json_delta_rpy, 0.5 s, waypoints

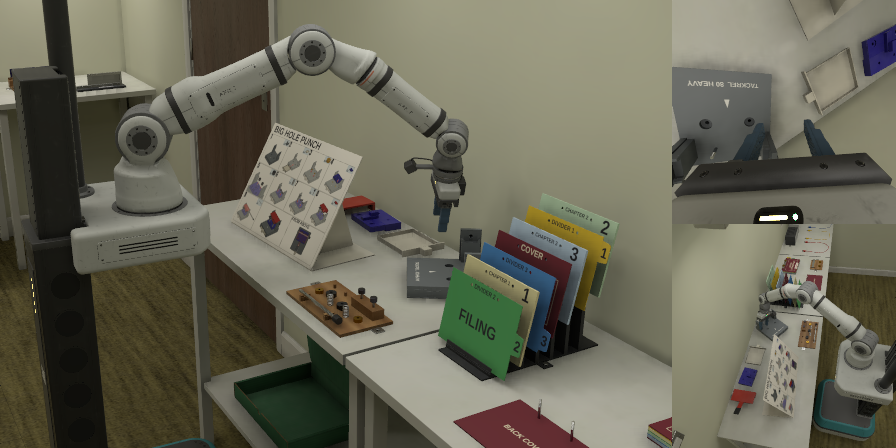R 709 -176 134, 8 28 -96, 34 89 29, 56. Base. Camera -390 -1879 850, 41 85 -34, 90 -43 0

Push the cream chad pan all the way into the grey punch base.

{"arm": {"position": {"x": -6.8, "y": 25.7, "z": -8.1}, "rotation": {"roll": -7.6, "pitch": -3.0, "yaw": 34.2}, "grip": 0.46}, "base": {"forward": 0.2, "left": 0.0, "turn_left": 0.0}}
